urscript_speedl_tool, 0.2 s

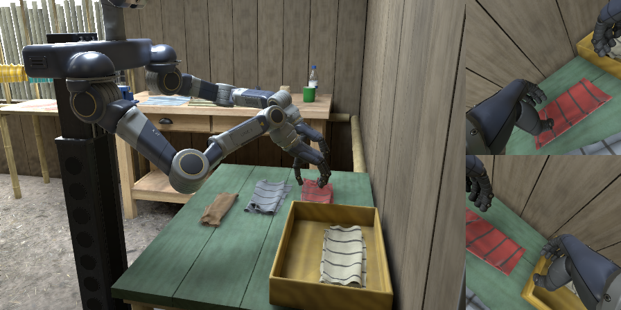R 226 452 1136, 5 100 6, 99 -4 -12, 42, tips 15 18 124, 21 76 126, 4 75 125, -13 76 122, -28 78 109. L 266 452 1327, 2 100 -8, -95 5 31, 42, tips 15 -18 124, 21 -75 125, 4 -76 125, -13 -76 121, -28 -78 109. Base. Camera 580, -1 30 95, 100 2 0

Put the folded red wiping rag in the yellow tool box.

speedl(in_tool([0.142, -0.011, 0.058, 0.01, -0.01, -0.02]), a=5) # right
rq_move(143) # right
set_thumb([0.000, 0.000, 0.000]) # right
set_index([0.000, 0.000, 0.000]) # right
set_middle([0.000, 0.000, 0.000]) # right
set_ring([0.000, 0.000, 0.000]) # right
set_little([0.000, 0.000, 0.000]) # right
speedl(in_tool([-0.145, 0.039, 0.038, -0.03, -0.01, -0.01]), a=5) # left
rq_move(143) # left
set_thumb([0.000, 0.000, 0.000]) # left
set_index([0.000, 0.000, 0.000]) # left
set_middle([0.000, 0.000, 0.000]) # left
set_ring([0.000, 0.000, 0.000]) # left
set_little([0.000, 0.000, 0.000]) # left
set_base([0.000, 0.000, 0.00])
